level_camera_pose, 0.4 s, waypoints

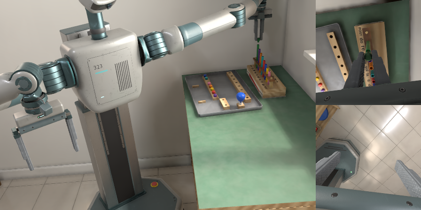R -382 545 751, 0 100 0, -85 0 -53, 128. L 525 590 1783, 0 100 -1, 100 0 -2, 18. Base. Camera 833, -6 48 88, 99 12 0
R405636438500600500415500447128 L631647696500600499600500498018 B500500500

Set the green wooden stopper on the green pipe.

L631652696500600500600500499000 B501500500
